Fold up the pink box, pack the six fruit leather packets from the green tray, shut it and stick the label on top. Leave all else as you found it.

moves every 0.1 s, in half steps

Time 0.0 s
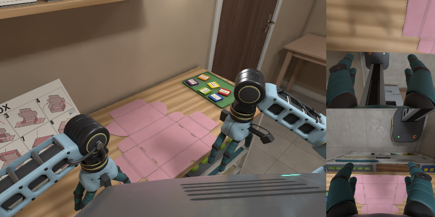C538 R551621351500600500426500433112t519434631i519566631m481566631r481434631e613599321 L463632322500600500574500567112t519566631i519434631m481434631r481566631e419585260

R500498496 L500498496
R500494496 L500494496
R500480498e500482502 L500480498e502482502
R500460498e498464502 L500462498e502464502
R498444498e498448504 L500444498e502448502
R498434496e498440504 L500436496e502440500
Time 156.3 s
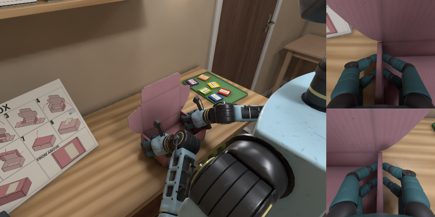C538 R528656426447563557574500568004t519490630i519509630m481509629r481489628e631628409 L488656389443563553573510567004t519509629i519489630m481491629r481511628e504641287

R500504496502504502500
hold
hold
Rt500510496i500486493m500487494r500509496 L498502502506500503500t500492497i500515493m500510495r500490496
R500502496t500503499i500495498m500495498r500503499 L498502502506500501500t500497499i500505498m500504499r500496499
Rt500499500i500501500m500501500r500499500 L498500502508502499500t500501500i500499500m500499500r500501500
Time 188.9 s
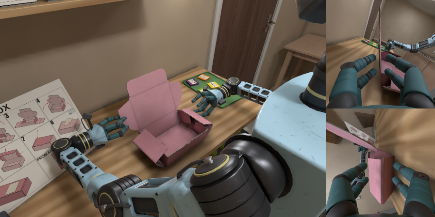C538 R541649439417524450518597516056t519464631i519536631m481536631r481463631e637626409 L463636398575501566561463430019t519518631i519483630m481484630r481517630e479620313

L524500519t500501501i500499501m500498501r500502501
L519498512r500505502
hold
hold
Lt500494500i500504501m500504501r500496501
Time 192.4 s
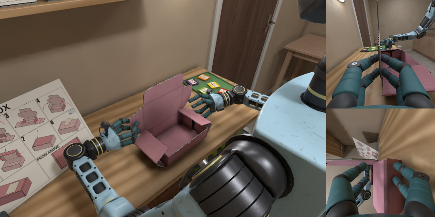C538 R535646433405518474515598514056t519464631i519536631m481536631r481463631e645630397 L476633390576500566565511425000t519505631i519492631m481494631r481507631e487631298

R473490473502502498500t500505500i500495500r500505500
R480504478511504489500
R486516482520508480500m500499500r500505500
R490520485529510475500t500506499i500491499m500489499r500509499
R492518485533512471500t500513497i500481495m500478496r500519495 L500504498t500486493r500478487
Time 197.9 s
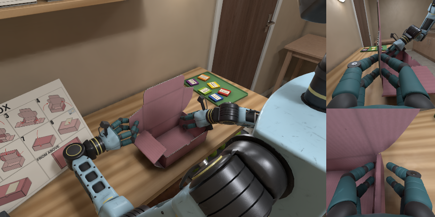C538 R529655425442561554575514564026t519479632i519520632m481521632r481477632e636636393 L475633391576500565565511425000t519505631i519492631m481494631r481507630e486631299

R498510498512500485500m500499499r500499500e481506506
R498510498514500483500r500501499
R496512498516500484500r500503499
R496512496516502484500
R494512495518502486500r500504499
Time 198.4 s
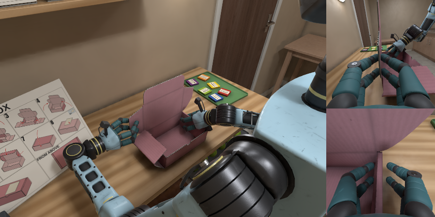C538 R529656425448563558575501566025t519479632i519521631m481520631r481477632e632637395 L475633391576500565565511425000t519505631i519492631m481494631r481507630e486631300

R494514495517502488500i500499500r500504499
R494512495515504492500
Rr500503499
R494512497
Rr500503499
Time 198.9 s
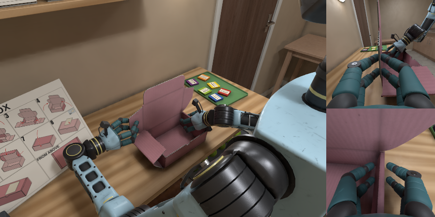C538 R529657424452564560574492567024t519479632i519520631m481520631r481479631e630637395 L475633391576500566565511425000t519505631i519492631m481494631r481507630e486631299

hold
Rr500503500
hold
Rr500503500
hold
Rr500503499
R496510498508508503500
R498504498505508507500
R500500498503510508500r500503499
R500494498501510510500
R502488498501510512500
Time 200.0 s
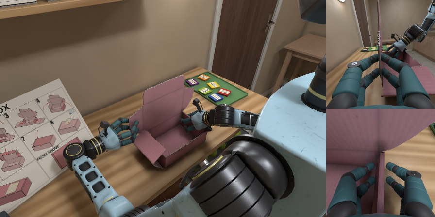C538 R529656424451564560575496566024t519479632i519520631m481520631r481480631e630637394 L475633391576500566565511425000t519505631i519492631m481494631r481507630e486631299

R504484498499508512500
R506484501497506510500
hold
hold
hold
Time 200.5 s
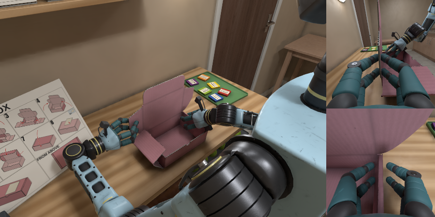C538 R529654424450562560577501564024t519479632i519520631m481520631r481480631e631637393 L475633391576500566565511425000t519505631i519492631m481494631r481507630e486631299

Rt500506500i500495500m500495500r500501500
Rr500501500
Rt500506499i500495500m500495500r500501500
Rt500506500i500495500m500495500r500501500
Rt500506500i500495500m500495500r500501500
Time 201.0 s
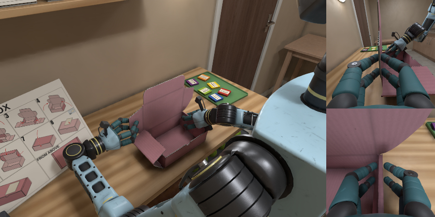C538 R529654424450562560577501563011t519487632i519513631m481514631r481479632e631637393 L475633391576500565565511425000t519505631i519492631m481494631r481507630e486631299

Rt500500499i500495500m500495500
Rt500499499i500498500m500495500
Rt500506498i500497498m500497498r500505498
Rt500511497i500491496m500492496r500512496
Rt500514495i500486494m500487494r500517494
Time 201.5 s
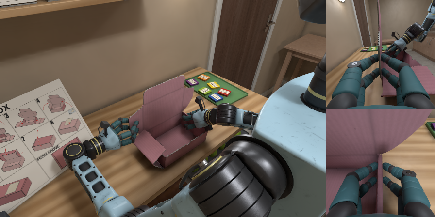C538 R529654424450562560577501563005t519489631i519510630m481510630r481486629e631637393 L475633391576500566565511425000t519505631i519492631m481494631r481507630e486631299

Rt500513495i500486494m500486494r500515495
Ri500487494m500487494r500508497
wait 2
R502504500
R502510498502500498500e500498504
R500516498504500496500
R500520498
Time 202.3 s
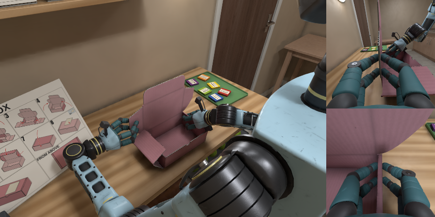C538 R529654424450561561577500564004t519490631i519509630m481509630r481489629e631637394 L475633391576500566565511425000t519505631i519492631m481494631r481507630e486631299

R500522498503502494500
R500526498m500487494r500509496
R500528498501500492500
R500530500501500492500
R500532500501500492500
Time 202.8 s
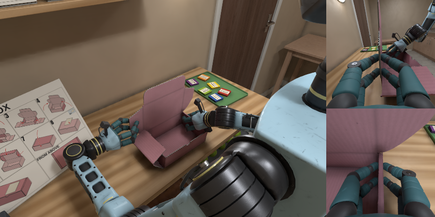C538 R529655424452561563577496563004t520490630i519510630m481509630r481489629e630637393 L475633391576500566565511425000t519505631i519492631m481494631r481507630e486631300

R500534500503500494500
hold
R500530500
hold
hold
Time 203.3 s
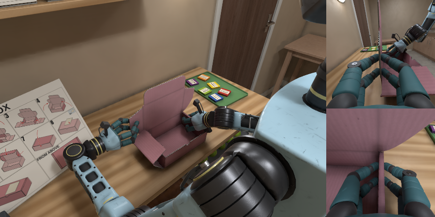C538 R529656424453562563577493564004t520491630i519511630m481509630r481489629e629638393 L476633391576500566565512425000t519505631i519492631m481494631r481507630e486631300

Lt499486493i501526485m501522487r501477486
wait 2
Rt499507497i500488495m500490496r500505498
Rt499506498i500491496m500493497r500503499
R500528500t499504498i500492497m500495498r500501500
Rt499504499i500493498m500496498r500499500
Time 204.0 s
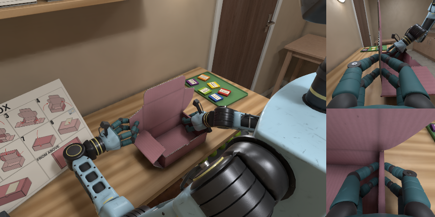C538 R529656424454563562577493564005t519491630i519512631m481510630r481488629e629638393 L476633391576500566565512425000t519505631i519492631m481494631r481507630e486631300

R500526502t499503499i500494498
Ri500495498m500497499r500499500
Rt499502499r500498500
Ri500495499m500498500r500498501
hold
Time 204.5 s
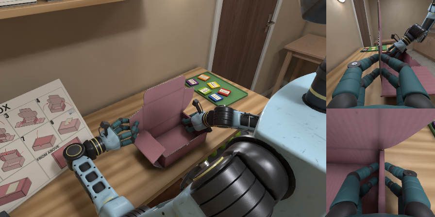C538 R529657423454565561576494564006t519490630i519513631m481511631r481486629e629638394 L476633391576500566565511425000t519505631i519492631m481494631r481507630e486631300

Ri500496499
Rt500502500
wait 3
R500524504512502505500m500498499
R500526504r500499500
R498530504512504503500
R498532504
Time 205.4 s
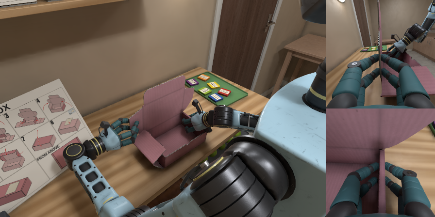C538 R529657423455566560576493564006t519490631i519513631m481511631r481484630e628638394 L476633391576500566565511425000t519505631i519492631m481494631r481507630e486631300

hold
hold
R498528504513502507500
hold
hold
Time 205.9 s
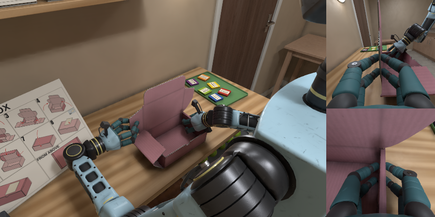C538 R529658423456567560576492565007t519491631i519513631m481511631r481484630e628638394 L476633391576500566565512425000t519505631i519492631m481494631r481507630e486631300

R499524506513504509500t500501499i500496499m500498499
R499522506513504511500t500501500i500499500m500499500
R499518506t500499500i500501500m500501500r500499500
R499516506513504511500t500496500i500503500m500503500r500496500
R499514506511504511500t500494500i500505500m500505500r500494500
R499510506511504513500t500487500i500510499m500511500r500490501
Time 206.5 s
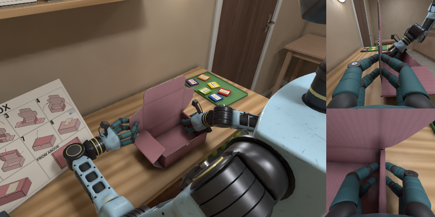C538 R529658423455566560576493565011t519488631i519516632m481513631r481482630e628638393 L475633391576500566565511425000t519505631i519492631m481494631r481507630e486631300

R501508506509504513500t500490500i500507499m500509500r500495501
R501504506r500499501
R501500506507502511500i500501500
R502496504505502511500e516494504
R502492504
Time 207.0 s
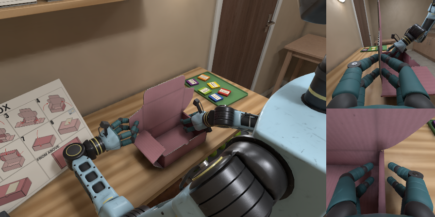C538 R529657424453564561577497563030t519477631i519523631m481523631r481477631e630638393 L475633391576500565565511425000t519505631i519492631m481494631r481507630e486631299

R502488502503500508500
R502484502
R502484500500500504500
R502488500
R502494500500500502500
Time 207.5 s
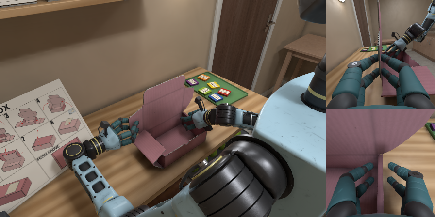C538 R529654424451562561577499563030t519477631i519523631m481523631r481477631e631637394 L475633391576500565565511425000t519505631i519492631m481494631r481507630e486631299

hold
hold
hold
Rt500505500i500495500m500495500r500505500 Lt499488494i501524487m501519490r501480488
Lt499489495i501522488m501517491r501482490
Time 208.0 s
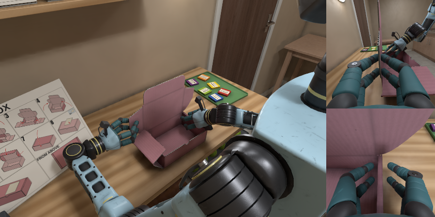C538 R529653424450562561577500563025t519480631i519521631m481521631r481479631e631637394 L475633391576500565565511425000t519505631i519492631m481494631r481507630e486631299

Rt500505500i500495500m500495500r500505500 Lt499490495i501520489m501515492r501483491
Rt500505500i500495500m500495500r500505500 Lt500491496i501519490m501514493r501484492
R502502500500502500500t500505500i500495500m500495500r500505500 Lt500492496m501514493r501485492
Rt500505500i500495500m500495500r500505500 Li501518491m501513493
R502502498t500505500i500495500m500495500r500505500 Lm501513494r501486492
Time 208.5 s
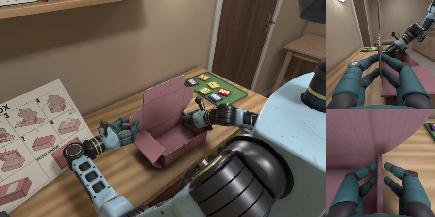C538 R529654424451562561578500563011t519487631i519514631m481514631r481486631e631637394 L475633391576500565565511425000t519505631i519492631m481493631r481507631e486631299

Rt500499500i500495500m500495500r500505500 Lt499494498i500513494m500509496r500489495
Rt500499500i500495500m500495500r500500499 Lt500498499i500505498m500503498r500496498
R502502500i500495500m500495500 L502502500t500501500i500499500m500499500r500501500
R502502500t500504499i500496498m500497498r500506498 Lt500503500i500497500m500497500r500503500
Rt500507497i500492496m500493496r500512496 L500500500t500505500i500495500m500495500r500505500
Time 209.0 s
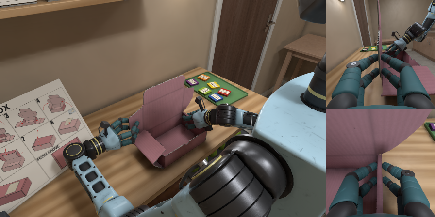C538 R530654424451562561578500563007t519487631i519510631m481510631r481487631e631637394 L475634391576501565565511425003t519508632i519489632m481491631r481510631e486631299

Rt500510496i500488494m500488494r500516494 L500498498t500518499i500484499m500483499r500517500
L497498494t500506499i500495499m500495500r500506500
L482498480t500513499i500488499m500487500r500513500
L464498464t500511500i500490500m500488500r500511500
L451498453m500489500
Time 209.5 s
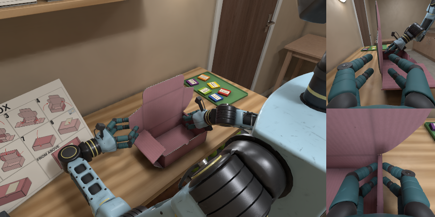C538 R530654424451562561578500563005t519489630i519510631m481509630r481489631e631637393 L471634388575501566565511425037t519527631i519474631m481474631r481527631e485630298

L445500448496500498500t500504500i500496500m500495500r500504500
L453508451479498488500t500508500i500492500m500492500r500508500
L462520456458498475500m500493500
L476530461438498461500i500494500
L484536464423496452500
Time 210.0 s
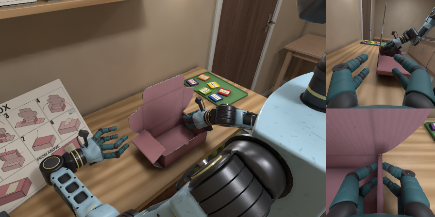C538 R530654424451562561578500563005t519489630i519510631m481509630r481489631e631637394 L463637378575505566565483426054t519536631i519465631m481465631r481535631e481627295

L491538469415496447500
L499538476411494444500
L508536485418484441500
L517532492424470440500e516512445
L530528501430456440500e532522421
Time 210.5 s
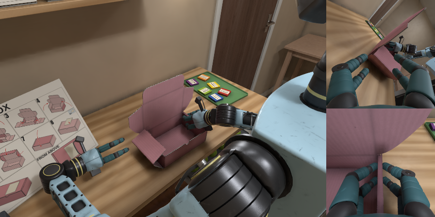C538 R530654424451562561578500563005t519489630i519510631m481509630r481489631e631637393 L463645375572514568551423462055t519536631i519464631m481464631r481536631e480627289

L539524508434446441500
L545520515436442441500
L544516517442442444500
L535508512458458459500
L519502506478476478500
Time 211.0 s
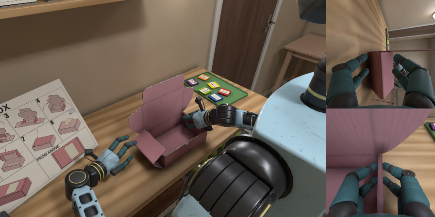C538 R530654424451562561578500563005t519489630i519510631m481509630r481489631e631637394 L470649378551523583522403513055t519536631i519464631m481464631r481536631e488630272

hold
L504500500
hold
hold
L512498505502496500500
L523498512504490500500
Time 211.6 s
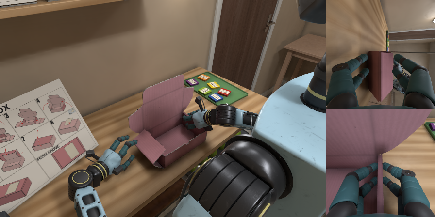C538 R530654424451562561578500563005t519489630i519510631m481509630r481489631e631637394 L471649378549523584520403515055t519536631i519464631m481464631r481536631e489630270

L530498519504486500500
L534496520506486501500
L532490519506490499500
L528482519504494496500
L528478519504496496500
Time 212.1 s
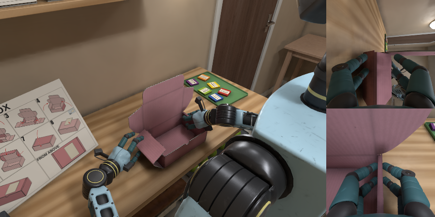C538 R530654424451562561578500563005t519489630i519510631m481509630r481489631e631637394 L477648382542520589518403513055t519536631i519464631m481464631r481536631e493632268

L528474521504498496500
L530478521
L532484521
L528498519495498508500
L523512514488496517500t500495500i500505500m500505500r500495500
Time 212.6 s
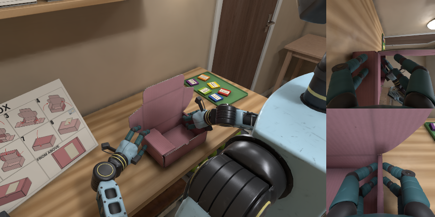C538 R530654424451562561578500563005t519489630i519510631m481509630r481489631e631637394 L482644387541519589518402513055t519536631i519464631m481463631r481536631e494633269

L517518510481492526500
Rt500507497m500490495 L515518506479488532500t500499500i500501500m500501500r500499500
L515514506478488536500t500494499i500509498m500509499r500491498
Rm500488495 L515510506480486538500t500488498i500518496m500517497r500482496
L515506506480486538500t500482495i500528492m500528492r500473492
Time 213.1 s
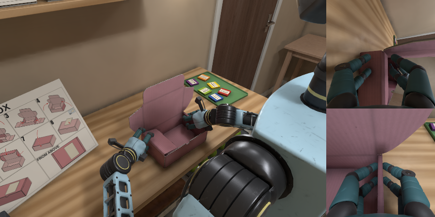C538 R530654424451562562578500563005t519489630i519510631m481510630r481490631e631637394 L485648388528540587537412529035t519527630i519475630m481472630r481525630e488628266

L515504508482486538500t500502501i500496501m500500501r500503501
L515504508484488537500i500488503r500509502
L515506508484488537500m500494502r500512503
L511508507486488537500r500506502
L510506505486488537500t499500500i500498500m500498501r500500501
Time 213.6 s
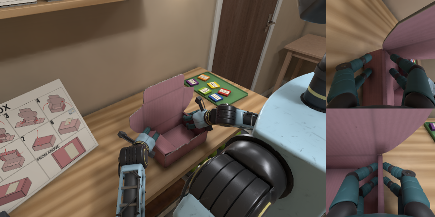C538 R530654424451562562578500562005t519489630i519510631m481511631r481490631e631637394 L487650389508555583556429542039t519528631i519473631m481471631r481530631e489630268

L508506503486488535500t500499500m500500501r500498500
L506506501486490535500e520520524
L506506501486490535500m500502500r500498499
L506506501486492533500r500498499
L506504501492494523500m500503499r500498499
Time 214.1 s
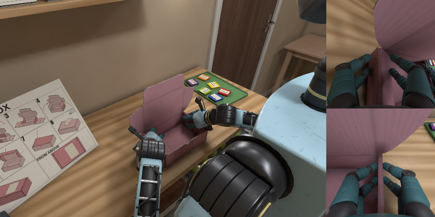C538 R530654424451562562578500563005t519489630i519510631m481511631r481490631e631637394 L488651390488562577568449552039t519527631i519472631m481470632r481528631e494634273

hold
Lm500503500
Lr500499500
hold
Lm500503499
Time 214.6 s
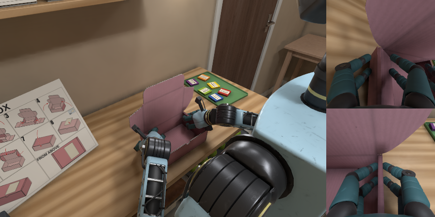C538 R530654424451562561578500563005t519489630i519510631m481510631r481490631e631637394 L488652390483563576570454554039t519527631i519472631m481471632r481528631e495635274

L502502500497498506500t500495500i500504500m500502499r500500501
L504504500495496514500m500501499r500501500
L506504501492494521500t500495500m500501500
L506504501491494527500t500496500i500504501e510510521
L504504500489494529500m500501500
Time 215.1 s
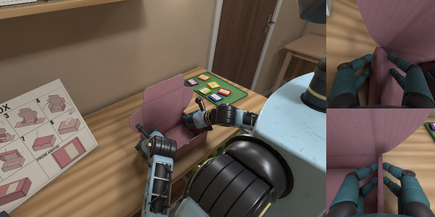C538 R530654424451562561578500563005t519489630i519510631m481510631r481490631e631637394 L488652390476564573572461557029t519522631i519476631m481472631r481529631e497636276

Rt500506499i500487494 L504504500489496527500t500498499i500503499m500504499r500496499
L502504500491496525500t500491497i500513496m500516496r500484497
L502506500494498523500t500484493i500524489m500527490r500473491
L500506498496498522500t500484493i500525488m500528488r500471489
L502506500498498518500t500508503i500492503m500499502r500503503
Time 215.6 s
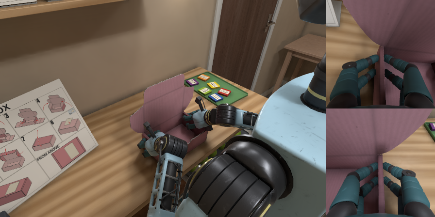C538 R530654424451562562578500563005t519489631i519510631m481511631r481490631e631637394 L488654390462563568576479561006t519511628i519489627m481483628r481512627e498638279

L504506500499498514500t500511504i500487505m500495504r500513506
L506510501499500510500t500512504i500486505m500494504r500514506
L504512500495500510500t500504501i500494502m500497502r500509503
L504512500491500511500t500499500i500499500r500505502
L502512500489500513500i500502499m500501499
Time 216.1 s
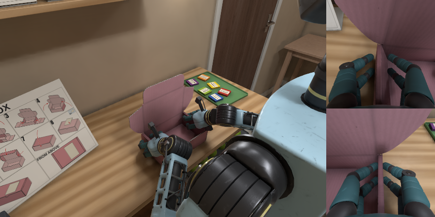C538 R530654424451562562578500563005t519489631i519510631m481511631r481490631e631637394 L488655390456561566577489562028t519522631i519478632m481478632r481524632e500639281

L502512502490500517500r500500501
L504512502490498519500r500496499
L504512502490498519500i500501500r500495498e504502519
L504514502490498519500
L504512502492498517500r500497499
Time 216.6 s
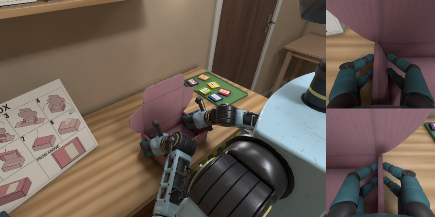C538 R530654424451562562578500563005t519489631i519510631m481511631r481490631e631637394 L489656391450563560578503562025t519520631i519479631m481480631r481522632e500639285

L502510502496498516500
L502508500499500510500
Li500503499m500501500
Li500504499r500498499
Rt500506497 Li500505499
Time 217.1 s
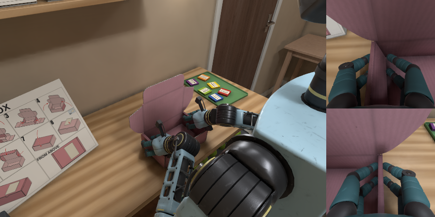C538 R530654424451562561578500563005t519489631i519510631m481511631r481490631e631637394 L489658391446561557577510563027t519520631i519477632m481479631r481521631e501639287

hold
Li500506499
Lr500499500
Li500507499
Lm500501500
L500502500
L500498498504502496500i500507498
